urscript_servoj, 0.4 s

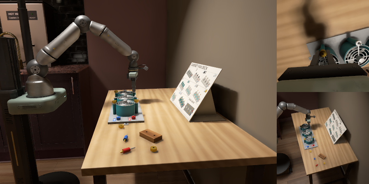R joints -10 42 -1 88 1 50 19, 617 98 95, 1 0 -100, -17 -99 0, 23. Torso joints 533. Camera 559 -1179 374, 7 97 -23, 100 -7 -2
servoj([-0.1812, 0.7354, -0.0188, 1.5283, 0.0129, 0.8712, 0.3251])
rq_move(201)
set_torso([0.533])

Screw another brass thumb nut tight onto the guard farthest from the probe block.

servoj([-0.3252, 0.7494, -0.2331, 1.5318, 0.2014, 0.8791, 1.0770])
rq_move(254)
